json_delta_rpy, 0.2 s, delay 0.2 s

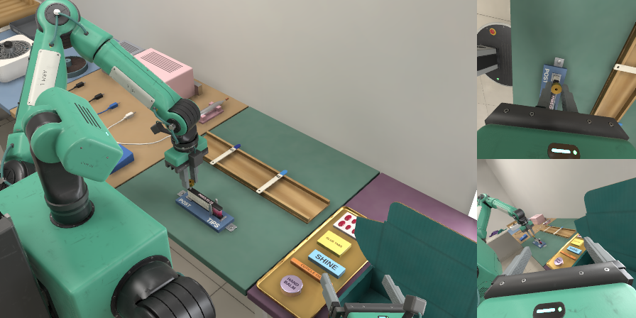R 342 -440 241, 60 79 -14, 76 -61 -22, 110. L 442 142 75, 0 0 -100, 100 2 0, 21. Base. Camera -228 -728 1030, 54 55 -63, 70 -72 -3

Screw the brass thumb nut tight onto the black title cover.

{"left": {"position": {"x": -0.3, "y": -0.1, "z": -1.0}, "rotation": {"roll": -0.2, "pitch": 0.1, "yaw": 0.3}, "grip": 0.15}}
